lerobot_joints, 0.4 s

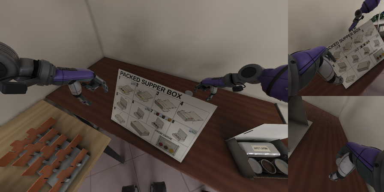R joints 109 77 -105 91 113 -38 -32, 491 -374 904, -5 6 -100, 84 54 -1, 38, tips 15 10 124, 15 83 125, 6 44 74, -10 41 66. L joints 101 76 -72 131 93 -52 12, 400 147 1056, -5 -20 -98, -70 71 -10, 38, tips 15 -10 124, 15 -83 125, 6 -43 74, -10 -40 66. Torso joints 449. Base. Head -5 50. Camera 155 -7 1330, 64 -6 -77, -9 -100 0
{"right_j1.pos": 109.0, "right_j2.pos": 77.5, "right_j3.pos": -105.5, "right_j4.pos": 90.9, "right_j5.pos": 112.8, "right_j6.pos": -38.3, "right_j7.pos": -32.3, "right_grip.pos": 40, "right_thumb_x.pos": 14.9, "right_thumb_y.pos": 10.0, "right_thumb_z.pos": 124.4, "right_index_x.pos": 15.4, "right_index_y.pos": 83.1, "right_index_z.pos": 125.3, "right_middle_x.pos": 6.2, "right_middle_y.pos": 43.8, "right_middle_z.pos": 74.2, "right_ring_x.pos": -9.8, "right_ring_y.pos": 40.5, "right_ring_z.pos": 65.9, "left_j1.pos": 101.3, "left_j2.pos": 75.7, "left_j3.pos": -71.9, "left_j4.pos": 131.5, "left_j5.pos": 93.3, "left_j6.pos": -52.5, "left_j7.pos": 12.2, "left_grip.pos": 40, "left_thumb_x.pos": 14.7, "left_thumb_y.pos": -10.2, "left_thumb_z.pos": 124.4, "left_index_x.pos": 15.0, "left_index_y.pos": -83.5, "left_index_z.pos": 125.4, "left_middle_x.pos": 6.3, "left_middle_y.pos": -43.2, "left_middle_z.pos": 73.9, "left_ring_x.pos": -10.0, "left_ring_y.pos": -40.1, "left_ring_z.pos": 65.9, "t1.pos": 449.1, "forward.pos": 0.0, "left.pos": 0.0, "turn_left.pos": 0.0, "pan.pos": -5.0, "tilt.pos": 50.0}

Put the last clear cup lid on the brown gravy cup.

{"right_j1.pos": 104.1, "right_j2.pos": 60.3, "right_j3.pos": -104.0, "right_j4.pos": 66.0, "right_j5.pos": 124.5, "right_j6.pos": -38.0, "right_j7.pos": -39.4, "right_grip.pos": 40, "right_thumb_x.pos": 14.9, "right_thumb_y.pos": 10.1, "right_thumb_z.pos": 124.4, "right_index_x.pos": 15.4, "right_index_y.pos": 83.3, "right_index_z.pos": 125.3, "right_middle_x.pos": 6.2, "right_middle_y.pos": 43.8, "right_middle_z.pos": 74.3, "right_ring_x.pos": -9.8, "right_ring_y.pos": 40.2, "right_ring_z.pos": 65.5, "left_j1.pos": 101.4, "left_j2.pos": 75.8, "left_j3.pos": -71.8, "left_j4.pos": 131.6, "left_j5.pos": 93.4, "left_j6.pos": -52.5, "left_j7.pos": 12.2, "left_grip.pos": 40, "left_thumb_x.pos": 14.6, "left_thumb_y.pos": -10.2, "left_thumb_z.pos": 124.4, "left_index_x.pos": 15.1, "left_index_y.pos": -83.9, "left_index_z.pos": 125.4, "left_middle_x.pos": 6.3, "left_middle_y.pos": -43.2, "left_middle_z.pos": 74.0, "left_ring_x.pos": -10.0, "left_ring_y.pos": -40.2, "left_ring_z.pos": 65.3, "t1.pos": 448.5, "forward.pos": -0.2, "left.pos": -0.1, "turn_left.pos": 0.0, "pan.pos": -5.0, "tilt.pos": 50.0}
